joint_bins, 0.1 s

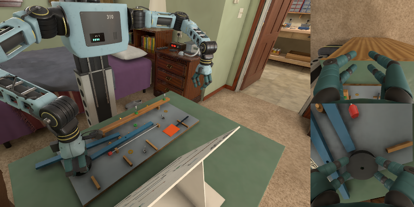R joints 62 60 -83 90 76 -73 51, 478 -331 809, 0 1 -100, 94 -35 0, 52, tips 19 -34 118, 19 34 118, -19 34 118, -19 -34 118. L joints 88 71 -106 94 -92 72 24, 463 401 869, 0 0 -100, 100 1 0, 26, tips 18 21 131, 19 -21 131, -19 -20 131, -19 21 131. Torso joints 710. Base. Camera 883 -379 1274, -60 58 -54, 68 73 3

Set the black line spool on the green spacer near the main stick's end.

130 129 129 131 129 125 129 85 128 128 128 128 128 128 128 128 128 128 128 128 128 128 128 128 128 128 128 60 128 128 128 128 128 128 128 128 128 128 128 128 128 128 128 128
